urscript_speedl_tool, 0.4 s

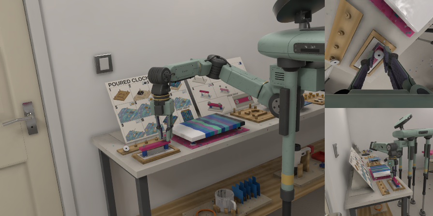R -31 469 1286, 0 100 0, 93 0 -37, 23. Base. Camera 539, -2 26 96, 100 9 0

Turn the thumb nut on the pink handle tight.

speedl(in_tool([0.000, 0.000, 0.000, 0.00, 0.00, 0.01]), a=5)
rq_move(174)
set_base([0.000, 0.000, 0.000])
